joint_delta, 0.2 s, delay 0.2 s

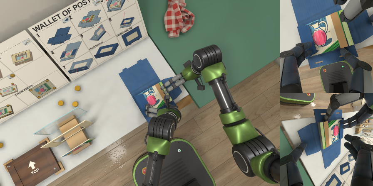R joints 9 5 89 4 -96 -99, 490 -183 58, -1 69 -72, 0 72 69, 101, tips 0 -62 145, 12 55 147, -12 56 147. L joints -42 0 91 22 -63 93, 444 -89 29, 47 3 -88, -36 -91 -22, 75, tips 0 45 146, 12 -46 147, -12 -47 146. Torso joints 705. Base. Camera 386 35 944, 17 -9 -98, -50 -87 0

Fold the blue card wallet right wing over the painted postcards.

R496515495510466508486t500511502i500500500m500500500 L496504483488505506513t500513500i500500500m500500501 T499 B500500500
